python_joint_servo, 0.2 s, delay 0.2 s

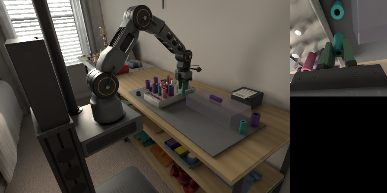R joints 3 35 99 -1 46 6, 533 -28 105, -1 -1 -100, -15 -99 1, 22. Torso joints 480. Base. Camera -175 -673 510, 50 75 -43, 81 -59 -8
arm.servo_j([0.055, 0.604, 1.734, -0.010, 0.809, 0.106])
arm.gripper.move(0.022)
torso.move(0.480)
base.move(0.000, 0.000, 0.000)

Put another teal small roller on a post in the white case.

arm.servo_j([-0.043, 0.512, 1.687, -0.002, 0.944, 0.198])
arm.gripper.move(0.016)
